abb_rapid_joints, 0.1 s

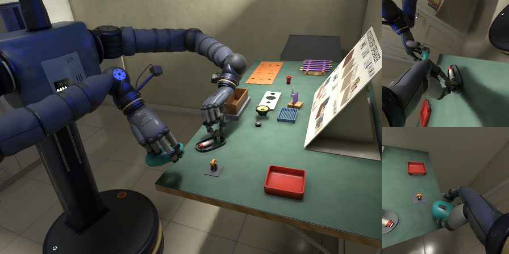R joints 82 24 -85 113 44 -94 116, 532 -8 90, 13 29 -95, 91 -41 0, 49, tips 16 15 124, 25 77 125, 7 79 125, -10 43 56, -22 42 51. L joints 76 57 -84 90 -51 61 79, 541 200 42, 31 -26 -91, 38 92 -14, 8, tips 15 -30 124, 15 -62 125, 6 -44 68, -10 -40 60, -21 -40 54. Torso joints 567. Camera 965 -441 491, -56 68 -49, 80 59 -9
T_ROB_R: MoveAbsJ [82.3,24.2,-84.8,113.0,43.6,-93.5,115.7], vmax, fine, tool0;
T_ROB_R: g_MoveTo 48.6;
T_ROB_R: Set_thumb [16.0,14.6,124.5];
T_ROB_R: Set_index [24.7,77.3,125.4];
T_ROB_R: Set_middle [6.8,79.2,125.2];
T_ROB_R: Set_ring [-10.3,42.8,56.2];
T_ROB_R: Set_little [-22.2,41.8,50.7];
T_ROB_L: MoveAbsJ [76.5,57.1,-83.8,89.5,-51.1,61.0,79.1], vmax, fine, tool0;
T_ROB_L: g_MoveTo 7.6;
T_ROB_L: Set_thumb [15.1,-30.4,124.2];
T_ROB_L: Set_index [15.3,-62.1,125.1];
T_ROB_L: Set_middle [6.4,-43.9,67.5];
T_ROB_L: Set_ring [-9.5,-40.1,59.8];
T_ROB_L: Set_little [-21.1,-39.8,54.0];
Set_torso [566.6];

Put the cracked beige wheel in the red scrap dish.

T_ROB_R: MoveAbsJ [82.3,24.3,-84.8,112.9,43.6,-93.4,115.5], vmax, fine, tool0;
T_ROB_R: g_MoveTo 33.6;
T_ROB_R: Set_thumb [20.4,64.5,104.5];
T_ROB_R: Set_index [21.5,50.9,118.4];
T_ROB_R: Set_middle [4.9,52.5,116.1];
T_ROB_R: Set_ring [-10.6,42.2,56.0];
T_ROB_R: Set_little [-21.9,41.7,50.6];
T_ROB_L: MoveAbsJ [79.1,55.8,-83.3,88.9,-52.2,58.1,86.0], vmax, fine, tool0;
T_ROB_L: g_MoveTo 0.0;
T_ROB_L: Set_thumb [16.2,-43.1,120.9];
T_ROB_L: Set_index [17.0,-50.1,121.3];
T_ROB_L: Set_middle [6.4,-43.9,65.0];
T_ROB_L: Set_ring [-9.6,-40.2,58.5];
T_ROB_L: Set_little [-20.9,-39.9,53.1];
